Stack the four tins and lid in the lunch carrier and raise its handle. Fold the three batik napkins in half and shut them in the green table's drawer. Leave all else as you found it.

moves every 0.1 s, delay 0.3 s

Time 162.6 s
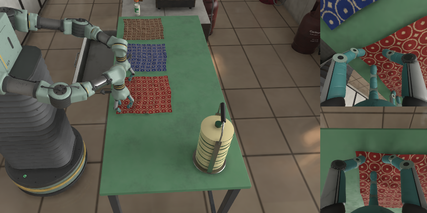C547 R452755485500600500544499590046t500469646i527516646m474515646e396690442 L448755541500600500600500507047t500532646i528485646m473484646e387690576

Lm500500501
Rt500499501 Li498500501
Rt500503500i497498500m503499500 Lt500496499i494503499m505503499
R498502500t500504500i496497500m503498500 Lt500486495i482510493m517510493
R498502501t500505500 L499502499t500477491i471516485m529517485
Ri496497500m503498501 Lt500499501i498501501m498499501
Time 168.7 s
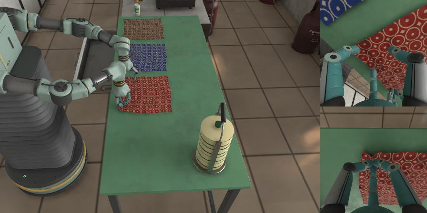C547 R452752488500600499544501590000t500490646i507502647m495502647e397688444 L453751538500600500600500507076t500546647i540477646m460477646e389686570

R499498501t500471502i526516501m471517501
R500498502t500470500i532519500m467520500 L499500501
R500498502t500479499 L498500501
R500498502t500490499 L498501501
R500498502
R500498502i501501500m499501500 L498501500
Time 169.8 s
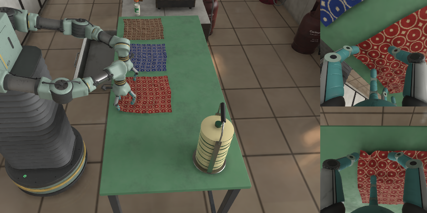C547 R454751489500600499544501590077t500454647i540523647m460523647e397687447 L453752538500600501600500507076t500546647i540477646m460477646e389686569

R500497502
R500497502 L498500500
R500498502 L498501500
R500498502
R500498502 L498501500
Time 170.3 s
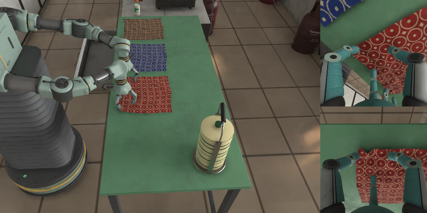C547 R454751490500600500545500590077t500454647i540523647m460523647e397687448 L453753538500600501600500507076t500546647i540477646m460477646e389687569

R500498502
R500498502 L498500500
R500498502 L498500500
R500499502 L498501500
hold
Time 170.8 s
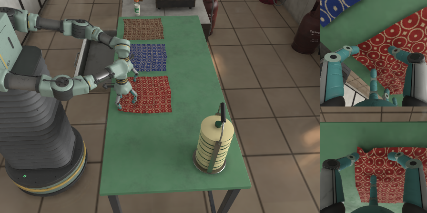C547 R455751491500600500545500589077t500454647i540523647m460523647e397686450 L453754538500600501600500507076t500546647i540477646m460477646e389687569

R499500500
hold
hold
R498499500
hold
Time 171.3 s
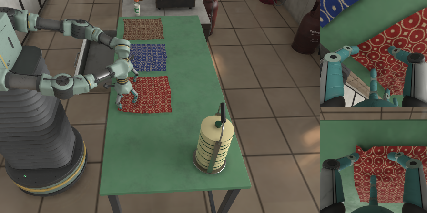C547 R456751492500600500545500589077t500454647i540523647m460523647e397686452 L453754538500600501600500507076t500546647i540477646m460477646e389688569

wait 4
R497498499
hold
hold
R497498499
hold
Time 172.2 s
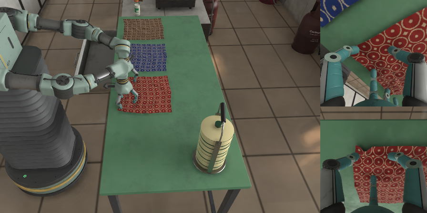C547 R456751492500600500545500590077t500454647i540523647m460523647e397686452 L453754538500600501600500507076t500546647i540477646m460477646e389688569

hold
R498499499
R498500499 L498499499
R498502499
R498504500500499499500
R498506500 L497499500
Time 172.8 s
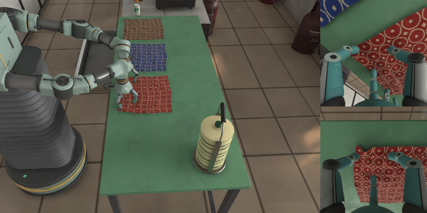C547 R456751492500600500545500589077t500454647i540523647m460523647e397686451 L453754538500600501600500507076t500546647i540477646m460477646e389688569

R498506500 L497499500499501500500
R498505499
hold
hold
hold
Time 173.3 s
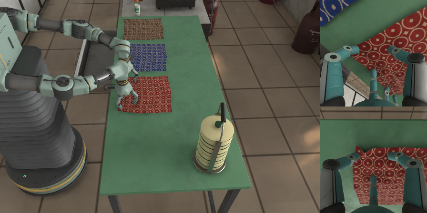C547 R456754492500600500544500590077t500454647i540523647m460523647e397688452 L452755538500600500600500506076t500546647i540477646m460477646e389688569

hold
R498499500 L498499500
R498501500 L498501500
R498503500 L498503500
R498504499 L498504500
R498504499 L498504500
Ri500501500 Li500500501
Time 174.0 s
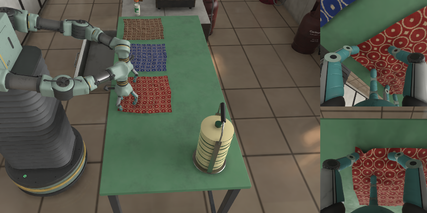C547 R456755492501600500544500590077t500454647i540522647m460523647e397689452 L452755538500600500600500506076t500546647i540477646m460477646e389688569

Rm501500500 L499504500m500500501
hold
Li499499501
hold
L498504500
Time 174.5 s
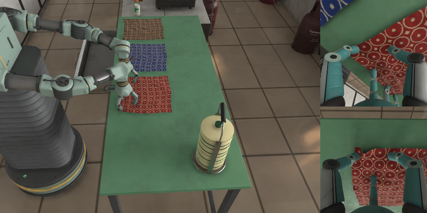C547 R456755492501600501544499590077t500454647i540523646m460523647e397689453 L452755538500600500600500506076t500546647i540477646m460477646e389688568

Li499500501
Ri499501501
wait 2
R498503499t500505500i495498500m505498500 Lt500495500i495502500m504503500
L499503500
Lt500495500
Rt500505500 Lt500495500m504502500
Rt500505500m504498500 Li499499500
